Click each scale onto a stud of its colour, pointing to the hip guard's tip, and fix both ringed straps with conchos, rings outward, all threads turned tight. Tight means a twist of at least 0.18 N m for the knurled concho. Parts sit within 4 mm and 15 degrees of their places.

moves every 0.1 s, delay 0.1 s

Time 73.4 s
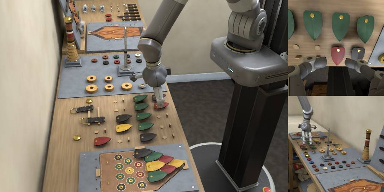C536 R518704524515599506486496599040t500467658i530624657m500531660r470625657e553549503

hold
hold
hold
R501510500500501499500
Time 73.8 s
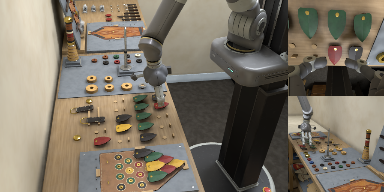C536 R518704524515599506485496599040t500467658i530624657m500531660r470625657e553549503

R502520500
R500520499500501500500
R500515500
R501510500
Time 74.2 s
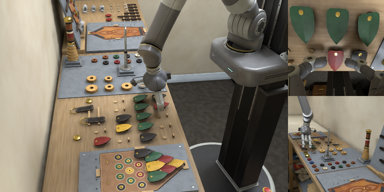C536 R518712524516599506487496599040t500467658i530624657m500531660r470625657e546554502

R499506500500500500500
hold
R500501500
R501500500
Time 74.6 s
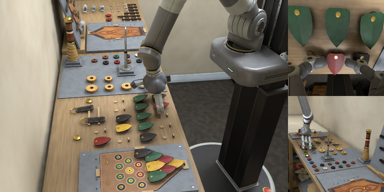C536 R518713524516599506487496599040t500467658i530624657m500531660r470625657e545556502

hold
Rt500505500m500496500
Rm500495500
Rt500505500m500495500
Rt500503500m500495500
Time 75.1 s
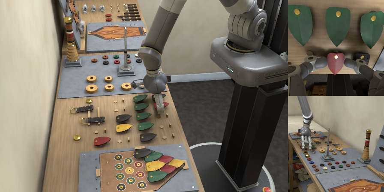C536 R518713524516599506487496599034t500471658i530624657m500528660r470625657e545555502

Rt500499500i500499502m500498499r500498502
Rt500499499i500497503r500495504
Ri500495505r500494505
R500500500t500501499i500494505m500497499
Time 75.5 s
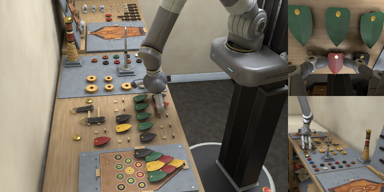C536 R518713524516599506487496599034t500470658i530623659m500527660r470621660e545555502

R500499500m500498499r500496503
R500497500i500499501
R500494499i500498501r500497502
R499483495i500499501
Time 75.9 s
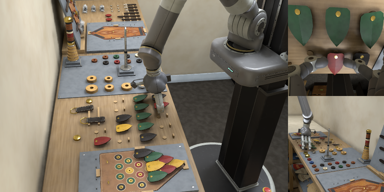C536 R518712524516599506487496599034t500470658i530619662m500527660r470617663e546555502

R497474489i500499500
R495478473i500499501
R491487458501500500500
R489495450
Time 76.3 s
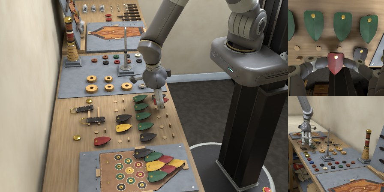C536 R516704516515599506487496599034t500470658i530617664m500527660r470616664e556551497

R489499449501500500500i500500499
R490500450501499500500
R489500449501499500500i500500499
R489501448501499501500
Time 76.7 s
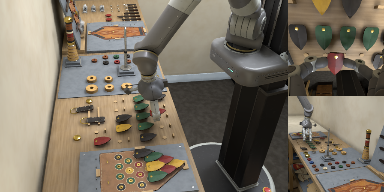C536 R512703493515598509486493599034t500470658i530616664m500527660r470616664e560556486

R489501449502499501500
R489500450
R489500450501500500500
R489500450501499500500
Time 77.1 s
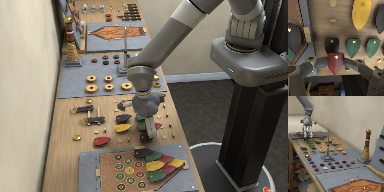C536 R507703471514598512486490598034t500470658i530616664m500527660r470616664e563564476

R490500449501499501500
R490500450
R490501452500500500500
R491503460501499500500
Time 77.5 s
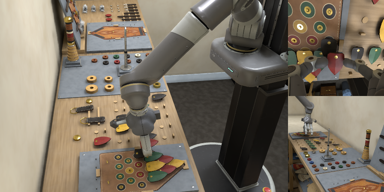C536 R502703449514598514485488598034t500470658i530616664m500527660r470616664e563575468

R493504471
R497502484
hold
R499500501
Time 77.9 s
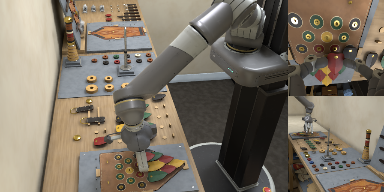C536 R500704438514598516484487598034t500470658i530616664m500527660r470616664e562580465

hold
R500501501
R500505501
R500510501
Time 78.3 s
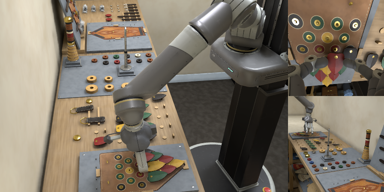C536 R500704438514598515484487598034t500470658i530616664m500527660r470616664e562580465

R500511501
R500509500
R500506500
R500504501
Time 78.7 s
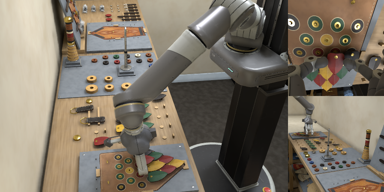C536 R500709438514598515484487598034t500470658i530616664m500527660r470616664e561583464

R500502500
hold
hold
Ri500500501
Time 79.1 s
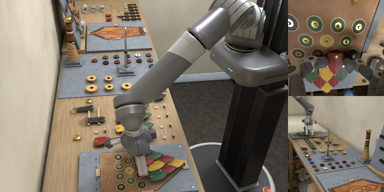C536 R500710438514598515484487598034t500470658i530616664m500527660r470616664e561583464

Rt500501500i500500501m500499500
Rt500499500i500499500m500501500
Rt500497500i500499500m500502500
Rm500503500
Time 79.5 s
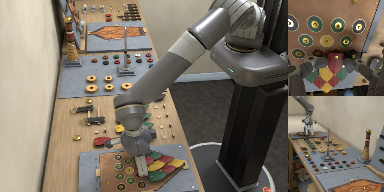C536 R500710438514598515484487598035t500469658i530615664m500527660r470616664e561583464

Ri500503498m500503500r500503498
Rt500499500i500506496r500506496
Ri500507495r500507495
R500499501i500506496r500505496
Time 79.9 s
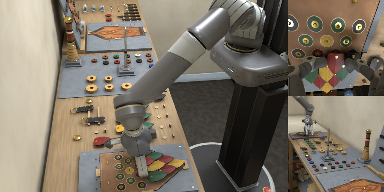C536 R500710438514598515484487598040t500467658i530621660m500530660r470622660e561583464

R500496501
R498492502i500502498r500502498
R492493514
R486497524499501500500
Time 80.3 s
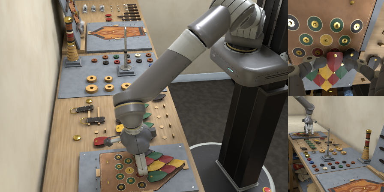C536 R498707441513598515484487598040t500467658i530622659m500530660r470623659e560581465

R489503518i500504497r500502498
R497508507r500503497
R501513500i500502498
R501514500t500500501
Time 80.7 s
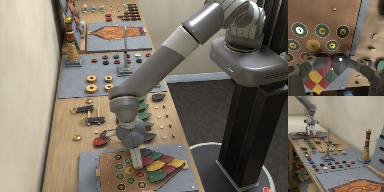C536 R495709445514598513485489598038t500469655i530625657m500530660r470622659e558581467

R500517502t500498503
R501519503t500497505
R500518504
Rt500494508
